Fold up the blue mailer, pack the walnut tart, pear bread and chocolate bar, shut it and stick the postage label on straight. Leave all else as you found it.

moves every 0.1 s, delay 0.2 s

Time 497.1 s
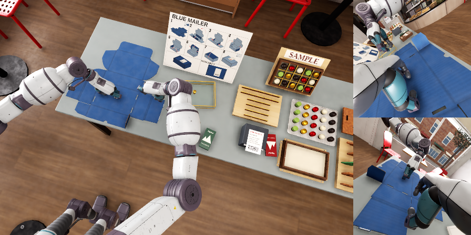C573 R476769357486599508410484541026t524526633i525590635m509554593e511718236 L416783368502600500405502531026t524474633i525410634m509446593e304723311

R522523471496497495500
R511513486
L499510499
Li500500502
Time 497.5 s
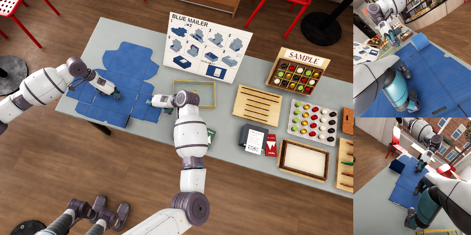C573 R484776346491600504408490539026t524526633i525590635m509554593e516718226 L416783368502600500405502531025t524474633i525410634m509446593e304723311

hold
R496500508 L500503505t500500501i500500502
R490499520499499499500 L500492516
R485499530499498499500e486496531 L501486532i499499502e516484515
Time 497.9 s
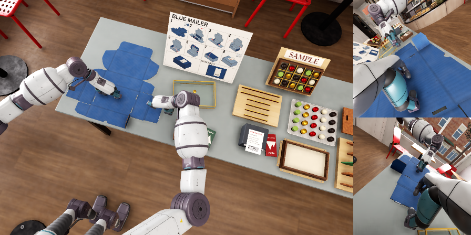C573 R483776348491600503408491539026t524526633i525590635m509554593e515718227 L416782369502600499405502531025t524474633i525411635m509446593e305723311

R483498533500498500500e483494534 L502489546i500499500e528479519
R484500531500498500500 L502500549i500500499
R487502531500498500500 L503507547
R490503532500498499500 L503511536
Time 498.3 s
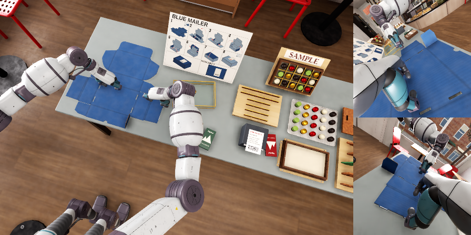C573 R476775362491600502407491535026t524526633i525590635m509554593e509716241 L417779388502600499405503531026t524474634i525410636m509446593e316716318

R492505533500498499500 L501514518
R493510531500497499500 L499514504
R493517527 L498510499
R494522519501499499500 L498512499
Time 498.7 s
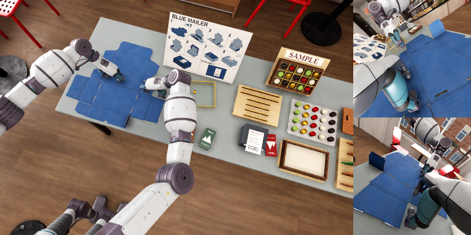C573 R473778375492600501406492532026t524526633i525590635m509554593e498713257 L418782395502600499405503531025t524473633i525410635m509446593e327712320

R496522510 L499513499
R498515504 L499514499t500501501
R500507502500500500500
hold
